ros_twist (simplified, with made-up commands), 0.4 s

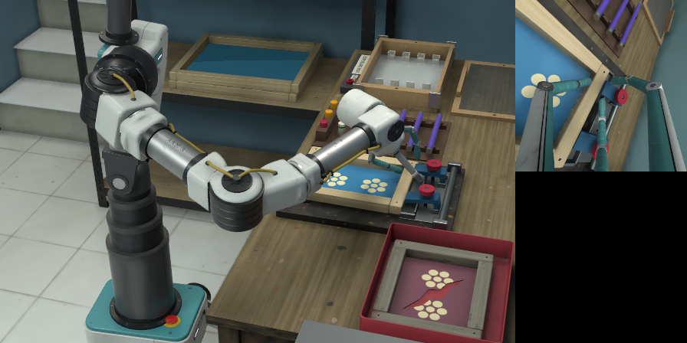R 686 48 61, 37 54 -75, 92 -10 38, 46, tips 0 -28 199, 26 15 199, -25 17 199. Camera 726 -1680 1096, -20 83 -52, 98 21 -3

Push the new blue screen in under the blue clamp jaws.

twist: {linear: {x: -0.009, y: -0.057, z: 0.038}, angular: {x: -0.12, y: 0.20, z: -0.05}}
gripper: {position: 0.047}
thumb: {thumb_x: 0.000, thumb_y: -0.004, thumb_z: 0.001}
index: {index_x: 0.000, index_y: 0.000, index_z: 0.000}
middle: {middle_x: -0.003, middle_y: -0.005, middle_z: 0.000}
